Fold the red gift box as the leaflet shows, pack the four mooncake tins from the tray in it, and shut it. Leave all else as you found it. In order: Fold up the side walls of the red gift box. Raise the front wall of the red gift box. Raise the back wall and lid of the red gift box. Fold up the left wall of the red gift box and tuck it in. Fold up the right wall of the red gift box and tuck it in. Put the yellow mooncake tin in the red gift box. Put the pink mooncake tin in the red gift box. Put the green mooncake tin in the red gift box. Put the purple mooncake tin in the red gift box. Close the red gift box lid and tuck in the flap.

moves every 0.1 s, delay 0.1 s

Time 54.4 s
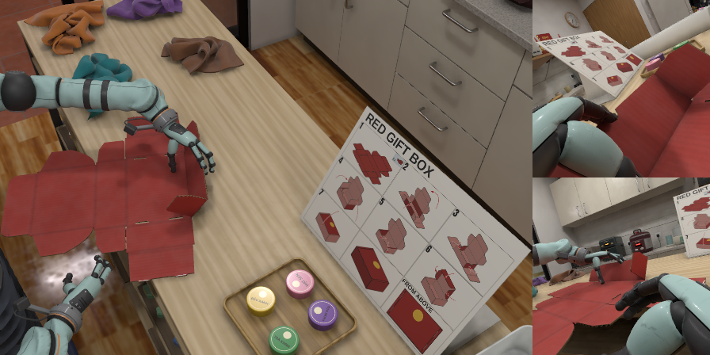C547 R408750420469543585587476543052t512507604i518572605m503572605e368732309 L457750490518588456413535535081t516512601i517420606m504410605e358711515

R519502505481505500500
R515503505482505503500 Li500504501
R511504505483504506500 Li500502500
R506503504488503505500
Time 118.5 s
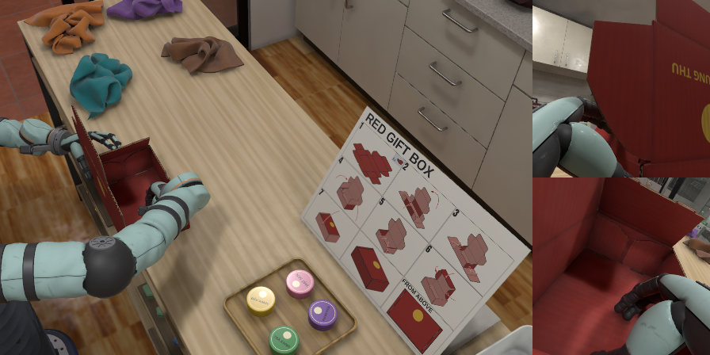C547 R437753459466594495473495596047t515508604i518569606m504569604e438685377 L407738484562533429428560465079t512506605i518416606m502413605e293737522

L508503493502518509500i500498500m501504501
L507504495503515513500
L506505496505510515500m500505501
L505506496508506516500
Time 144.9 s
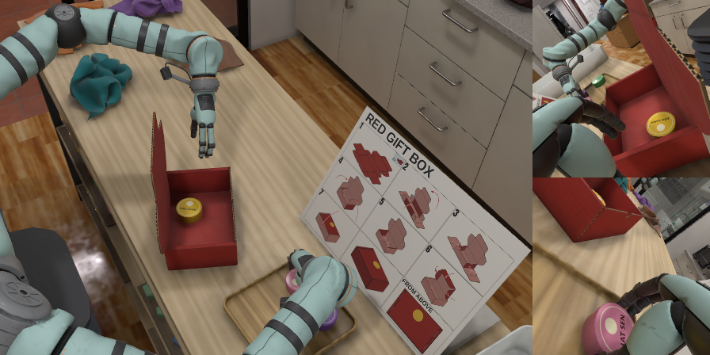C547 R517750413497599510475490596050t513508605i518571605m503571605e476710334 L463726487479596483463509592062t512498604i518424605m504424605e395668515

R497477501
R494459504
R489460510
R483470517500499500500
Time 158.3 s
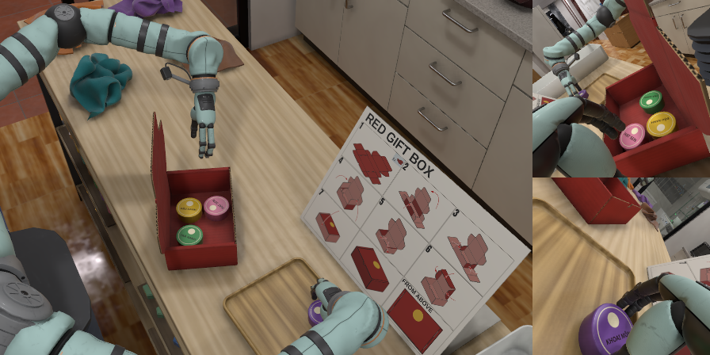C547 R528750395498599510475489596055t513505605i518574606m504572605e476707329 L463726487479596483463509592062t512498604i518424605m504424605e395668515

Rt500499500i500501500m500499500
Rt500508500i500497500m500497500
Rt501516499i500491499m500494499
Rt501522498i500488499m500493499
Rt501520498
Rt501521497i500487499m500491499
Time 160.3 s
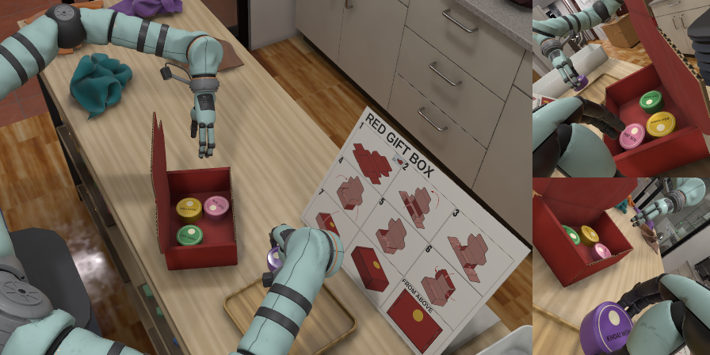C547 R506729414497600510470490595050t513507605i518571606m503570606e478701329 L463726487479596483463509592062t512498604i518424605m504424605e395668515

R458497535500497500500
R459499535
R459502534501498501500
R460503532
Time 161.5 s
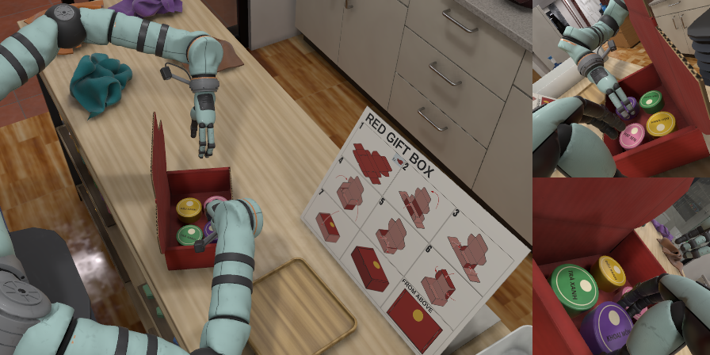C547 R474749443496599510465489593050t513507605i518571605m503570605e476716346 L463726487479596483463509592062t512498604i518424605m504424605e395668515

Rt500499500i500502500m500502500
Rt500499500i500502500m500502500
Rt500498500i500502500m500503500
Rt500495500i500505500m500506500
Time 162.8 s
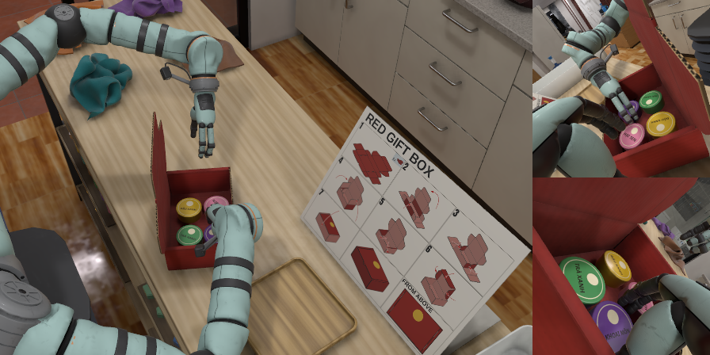C547 R475751443496599510465489593068t513498605i518580606m503579606e475716346 L463726487479596482463509592062t512498604i518424605m504424605e395668515

R509483499501512494500
R517492501502510495500
R519497510501499497500
R518499518500487499500
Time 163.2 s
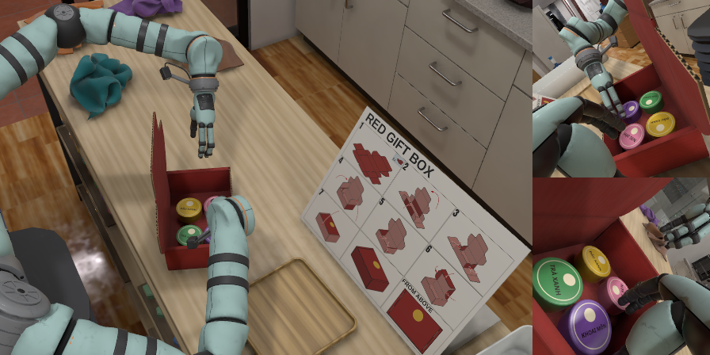C547 R479744443505599512479490597070t513497605i518581606m503580606e477713344 L463726487480596483463509592062t512498604i518424605m504424605e395668515

R517499521500482499500
R516498522500482499500
R515498522500482500500t498501500
R513498520501483500500t497501500
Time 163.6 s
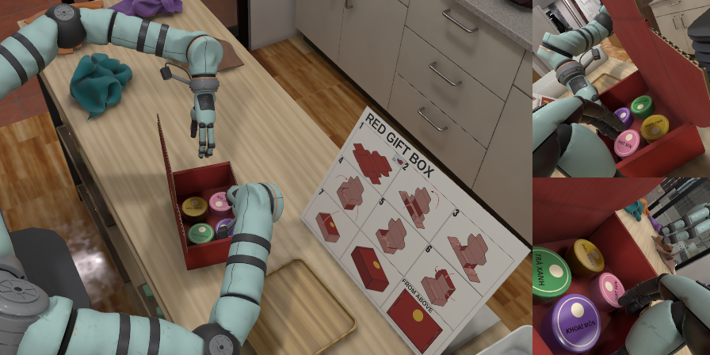C547 R487744452504599512457490590070t514497605i518581606m503580606e478711357 L463726487479596483463509592062t512498604i518424605m504424605e395668515

R507498512501490499500
R501498504500497499500
hold
hold
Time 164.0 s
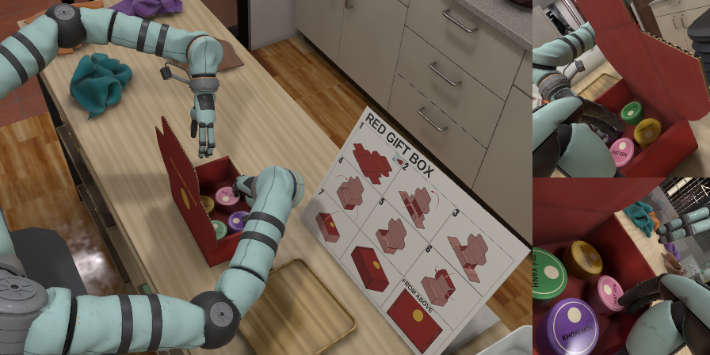C547 R491744458501599513443490582070t513498605i518581606m503580606e477708367 L463726487479596482463509592062t512498604i518424605m504424605e395668515

R500498498500501501500t500501500 L498492500489498503500
R500498497499501503500t500504501i499498501m500499500 L496485501478496506500
R500498497498501504500t501510501i499494501m500497500 L495484501475495506500
R500497498498501503500t501515501i499491501m500495500 L494484501474496505500
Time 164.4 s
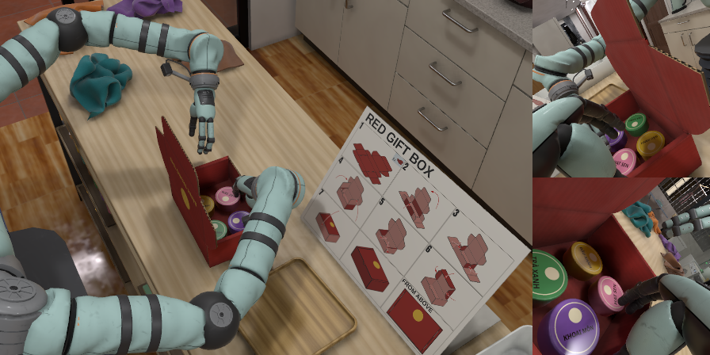C547 R491744457499599513444489582069t512499605i518581606m503580606e477708368 L462723487476591467460521589062t512498604i518424605m503424605e395672515

R500496498498501503500t500498499i500502499m500499500 L493485500473496503500
R500496497498501503500t500496499i500503499m500499500 L492486498473496502500
R500497497498501503500t500492499i500503499m500501500 L491487498473497499500
R500498497498502504500t500498500m500499500 L491487498473497497500
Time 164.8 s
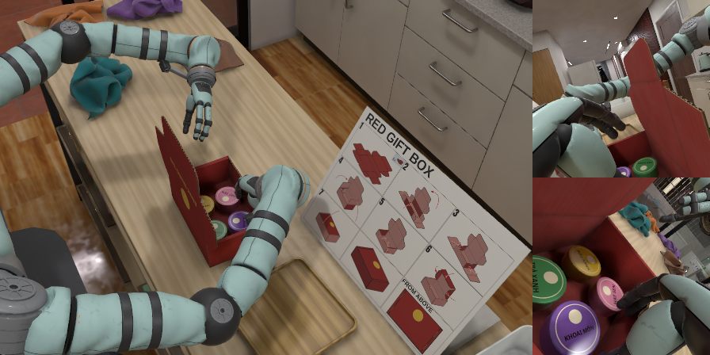C547 R491743456494599510446489583060t513504605i517578606m503577606e478707368 L460716486474570433452551572062t512498604i518424605m503424605e394680517

R500498497498502504500t500502500 L491488497473497494500
R500497497498501503500t500507500i500497500m500497499 L491489496474498492500
R500497496498501503500t500500499i501500500m500499500 L490490496475498489500
R501497497499501503500t500505500i500495500m500497500 L490491495477497486500
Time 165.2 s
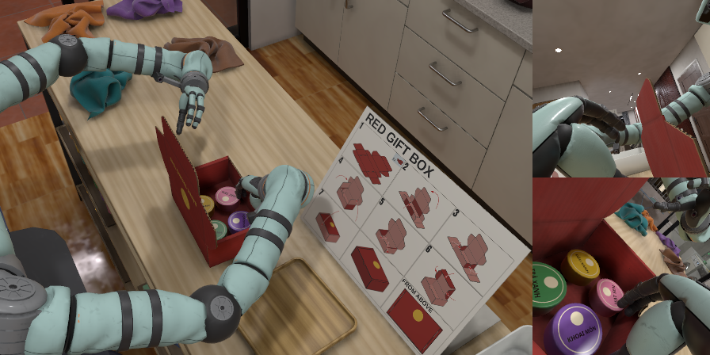C547 R492743455489599507449488585060t513504605i517577606m503576605e478706369 L457710485481541411455578545062t512498604i518424605m503424605e390690518

R501497497499501503500t500498500i500499500m500500501 L490491494479497484500
R500497497498501504500i500498500m500499500 L489491494481497481500
R500497497498501504500t500498500 L489491494484496479500
R500497497499501503500i500501500 L489491493487496477500m500499500
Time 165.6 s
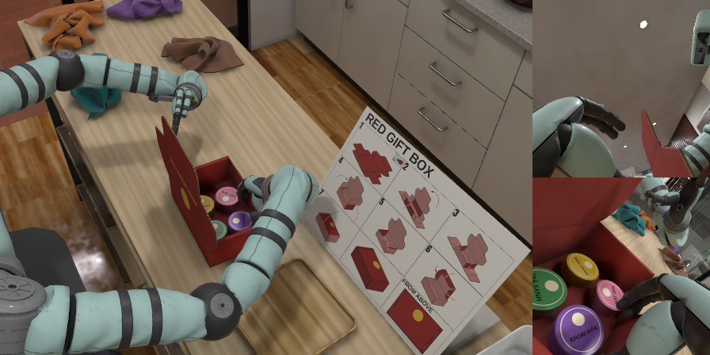C547 R492742454483599505451488586056t513505605i518574606m504575606e478705370 L453706483491514401475596515062t512498604i518424605m503424605e386700518

R500497496499502503500t500504500i500498500m500499500 L488492493490495476500e500513495
R501497496498502504500t500501500i500499500m500499500 L488492493493494475500t500501500i500499500
R500497497498501504500t500503500i500498500m500498500 L488492493497493475500
R500497497499501503500t500508500i500494500m500496500 L488493493500493475500
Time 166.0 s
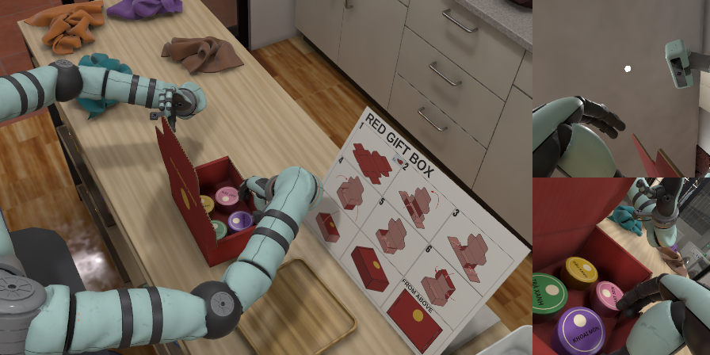C547 R493742453478598503453487588054t513506605i518573606m504574605e478705370 L449702481502499400511599499062t512498604i518423605m503423605e384706517

R500497497499501503500t500501500i500499500m500499500 L488493493504492475500
R500498497499501503500t500507500i500496500m500497500 L489494493506492478500
R500498498499501502500t500496500i500502500m500501500 L493495496504495486500
L497497498
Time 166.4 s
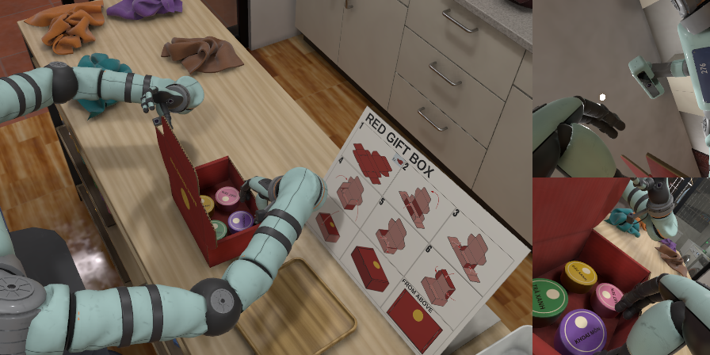C547 R493741452473596502455486588048t513510605i518571606m504572605e478704371 L444700478513500401545589506063t512499604i518423605m503423605e381707518

hold
hold
hold
hold
L499497498
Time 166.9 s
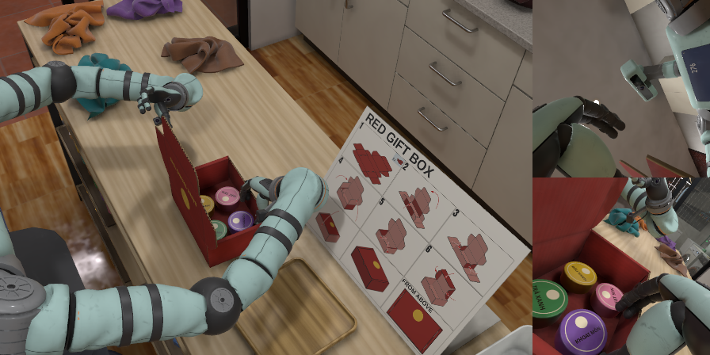C547 R493741452473596501456486589052t513507605i518572606m504572605e478704371 L444700478515500401549587507063t512499604i518423605m503423605e380707518

hold
hold
hold
Rm499499500 L510498478499500503500t500499500i500501500m500501500
L520498460499500508500t500498500i500502500m500502500
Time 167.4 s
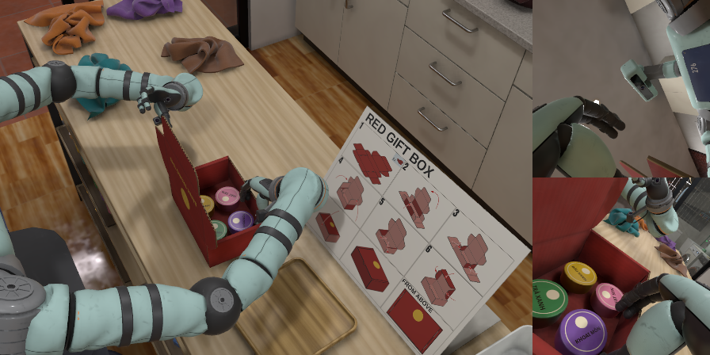C547 R493741452473596501456486589052t513507605i518572606m504572605e478704371 L444700478515500401549587507063t512499604i518423605m503423605e380707518

L519498469498500516500t501494501i500503500
L514499488496501523500t500498500i500502500
L511499500496501526500e499495503
L511499504496500527500t500499500e498492505
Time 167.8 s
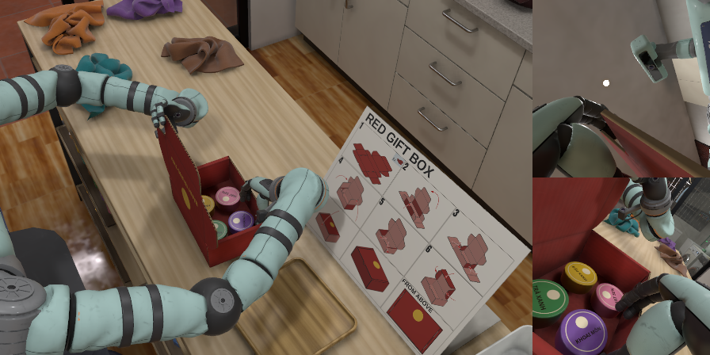C547 R493741452473596501456486589052t513506605i518572606m503572605e478704371 L451700467513500401528596504058t512495605i518425605m504424605e384708516

L512500505496500528500t502500500m500502500
L513500505496501528500t503498500i500501500m499501500
L512501505497502528500t505499501m499503500
Rm501500500 L512501505497502528500m498501500
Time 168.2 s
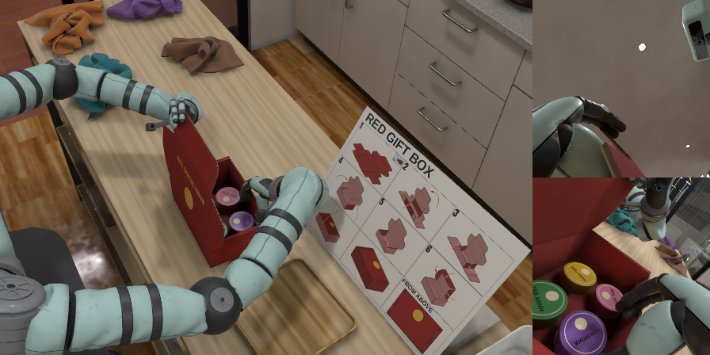C547 R493741452473596501456486589052t513506605i518572606m503572605e478704371 L457700469512499401488599498059t508496604i518425605m505424605e382704518

L512503505497502529500t506494501i500503500m498502500
L512505506497502529500t506489500i500506500m499504500
L513506506497503529500t506484499i500510500m499506500
L513508505498504529500t506484499i500510500m499507500
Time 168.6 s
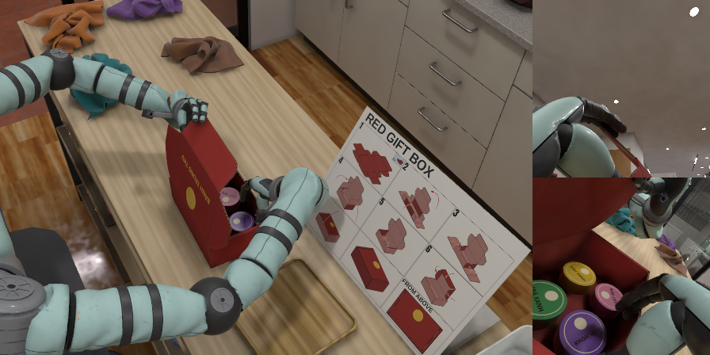C547 R493741452473596501456486589052t513506605i518572606m504572605e478704371 L463702472508500400449586495053t507492604i518428605m505424605e381699520

L511508503499504529500t505493500i500503500m498504500
Rm499501500 L508508502499504529500t504495499i500504499m499509499
L504508501500504529500t503502501i500500499m499507500
L501507499501503529500t502507501i500498500
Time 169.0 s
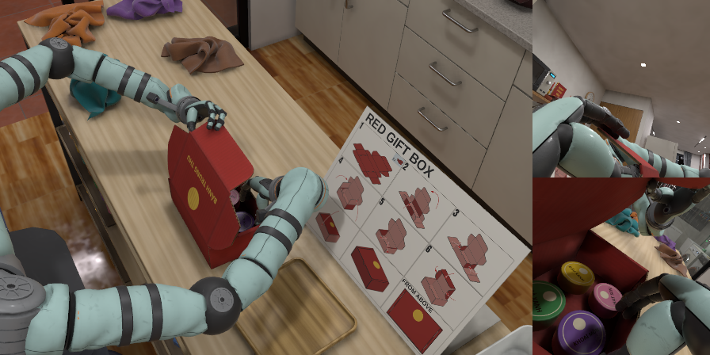C547 R493741452473596501456486589052t513506605i518572606m504572605e478704371 L468705475502499400418557498035t511479603i518436605m505426605e382692522

L499506498503502529500t501512501i500494500m499504500e501470503
L498506497505503528500t500509501i500497501m499505500
L497505497506503528500t501509500m498505500
Rm500499500 L496504497507503526500
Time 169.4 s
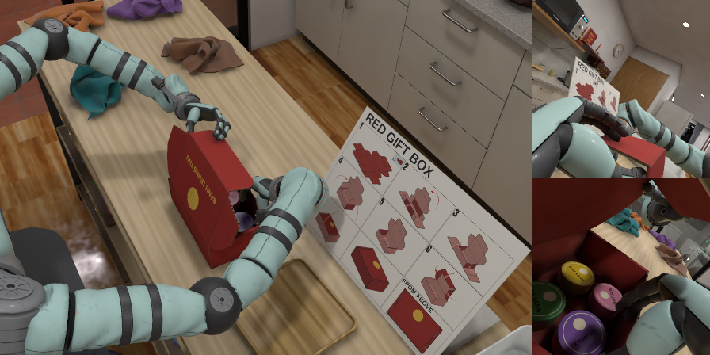C547 R493741452473596501456486589053t513506605i518572606m503573605e478704371 L468709474497503400402518503039t512484604i518433605m506431605e382680523

L496501498505502516500t501507500m498504500
Lm498504500
Lm498503500
hold
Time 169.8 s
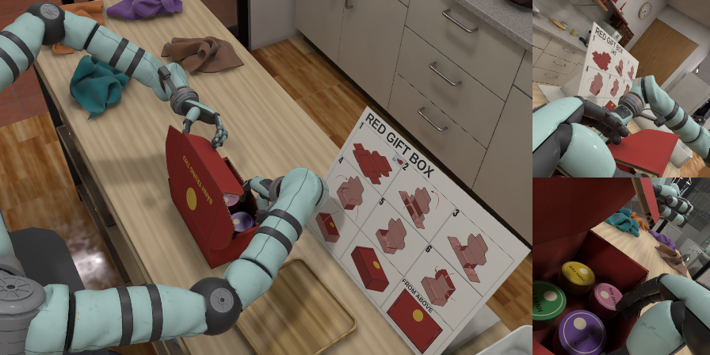C547 R493741452473596501456486589053t513506605i518572606m504573605e478704371 L467710474493508401400493506044t513490604i517434606m504433606e382671523

Lt501501501
R500489499m499499499 L497498502501500496500t501502501i500498500m498500500
R503470501 L494496507501500489500m498500499
R506461498500501500500t500501500i500499500m500499500 L491494511501500484500t500501500i500497500m499498499
